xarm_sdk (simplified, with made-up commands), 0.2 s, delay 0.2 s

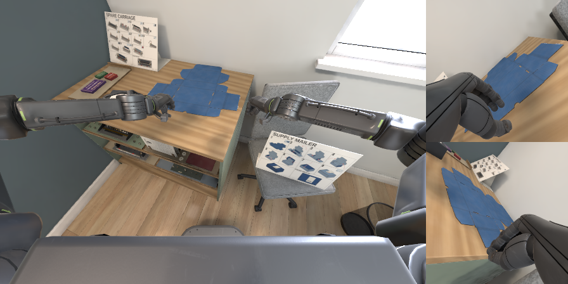R 593 -162 903, 28 14 -95, 83 46 31, 0, tips 12 37 103, 18 42 105, 3 41 104, -11 42 102, -23 44 92. L 575 175 932, 29 -8 -95, -92 26 -31, 21, tips 13 -20 105, 17 -52 106, 4 -55 105, -10 -55 102, -23 -67 91. Base. Head 0 54. Camera 127 0 1339, 58 0 -82, 0 -100 0
right.set_servo_cartesian([593.0, -162.0, 903.4, 161.7, 0.5, 118.6])
right.set_gripper_position(0)
right.move_thumb(11.9, 36.9, 103.4)
right.move_index(18.1, 41.8, 105.1)
right.move_middle(3.3, 41.1, 104.2)
right.move_ring(-10.6, 42.3, 102.0)
right.move_little(-23.3, 43.8, 91.7)
left.set_servo_cartesian([575.4, 175.5, 931.5, -162.2, 0.0, -105.8])
left.set_gripper_position(224)
left.move_thumb(13.0, -19.8, 104.7)
left.move_index(17.4, -52.4, 105.6)
left.move_middle(3.6, -54.9, 105.3)
left.move_ring(-10.2, -54.9, 102.2)
left.move_little(-22.9, -67.2, 91.5)
base.move(0.0, 0.0, 0.0)
head.move(-0.1, 54.5)

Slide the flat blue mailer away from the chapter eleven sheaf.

right.set_servo_cartesian([592.9, -163.0, 902.9, 161.7, 0.4, 118.6])
right.set_gripper_position(6)
right.move_thumb(12.8, 37.8, 102.8)
right.move_index(18.1, 39.7, 104.2)
right.move_middle(3.7, 40.8, 104.2)
left.set_servo_cartesian([575.4, 175.4, 931.9, -162.1, 0.1, -105.8])
left.set_gripper_position(60)
left.move_thumb(13.1, -27.7, 104.7)
left.move_index(17.4, -42.8, 105.7)
left.move_middle(3.6, -46.8, 105.4)
left.move_ring(-10.2, -46.8, 102.2)
left.move_little(-23.0, -58.4, 91.5)
head.move(-0.1, 54.4)
